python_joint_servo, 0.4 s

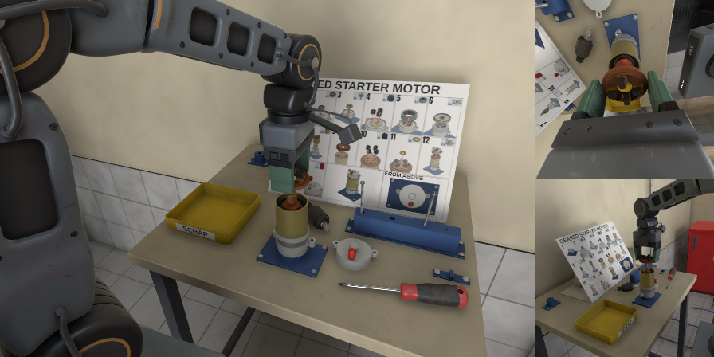R joints 24 1 110 0 69 -109, 400 -148 189, 0 0 -100, -100 8 0, 65. Torso joints 408. Base. Camera -63 -289 471, 80 32 -51, 34 -94 -6
arm.servo_j([0.412, 0.023, 1.916, 0.006, 1.203, -1.905])
arm.gripper.move(0.065)
torso.move(0.408)
base.move(0.000, 0.000, 0.000)

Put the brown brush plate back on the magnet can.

arm.servo_j([0.411, 0.027, 1.928, 0.003, 1.187, -1.903])
arm.gripper.move(0.055)
